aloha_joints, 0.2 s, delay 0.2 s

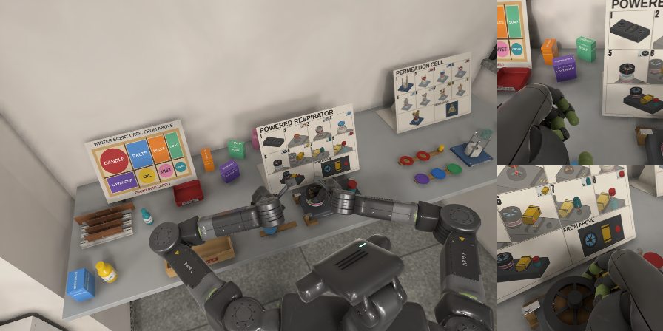R joints 85 22 -93 98 -144 70 -54, 564 26 95, 25 50 -83, 89 -45 -1, 47, tips 16 4 124, 15 89 123, 6 44 66, -9 41 58, -21 40 53. L joints 79 52 -68 133 44 -100 126, 459 180 185, 38 -36 -85, -69 -72 0, 20, tips 15 -22 111, 16 -71 110, 6 -44 73, -10 -40 64, -21 -39 58. Torso joints 312. Base. Camera -163 139 1053, 66 13 -74, 10 -99 -8
[1.375, 0.902, -1.192, 2.322, 0.764, -1.753, 2.204, 0.21, 0.015, -0.022, 0.111, 0.016, -0.071, 0.110, 0.006, -0.044, 0.073, -0.010, -0.040, 0.064, -0.021, -0.039, 0.058, 1.490, 0.379, -1.630, 1.714, -2.506, 1.214, -0.935, 0.49, 0.016, 0.004, 0.124, 0.015, 0.089, 0.123, 0.006, 0.044, 0.066, -0.009, 0.041, 0.058, -0.021, 0.040, 0.053, 0.312, 0.000, 0.000, 0.000]

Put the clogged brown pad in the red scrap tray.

[1.375, 0.902, -1.192, 2.322, 0.764, -1.753, 2.204, 0.33, 0.016, -0.014, 0.109, 0.015, -0.079, 0.110, 0.006, -0.044, 0.075, -0.010, -0.040, 0.066, -0.021, -0.039, 0.059, 1.515, 0.381, -1.618, 1.726, -2.486, 1.236, -0.944, 0.34, 0.016, 0.027, 0.123, 0.017, 0.066, 0.120, 0.006, 0.045, 0.063, -0.010, 0.042, 0.056, -0.021, 0.040, 0.052, 0.312, 0.000, 0.000, 0.000]
